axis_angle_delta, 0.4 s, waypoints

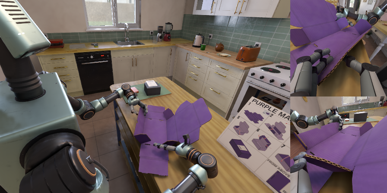R 530 -99 896, 5 96 -26, 100 -6 -6, 126, tips 0 -88 139, 12 74 146, -12 73 146. L 531 160 891, -3 -94 -35, -100 3 0, 22, tips 0 14 143, 12 -29 147, -12 -21 149. Base. Camera 114 -441 1473, 50 69 -52, 82 -58 3

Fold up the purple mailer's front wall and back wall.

right position: 0.0 0.0 0.0; thumb: 0.0 0.0 -0.1; index: 0.0 0.0 0.0; middle: 0.0 -0.1 0.0
left position: 0.3 1.5 2.0; rotation: -0.18 0.40 0.90 0.1; gripper: 2.5; thumb: 0.0 0.1 0.0; index: 0.0 0.0 0.1; middle: 0.0 -0.1 0.0
base: 0.0 0.0 0.0
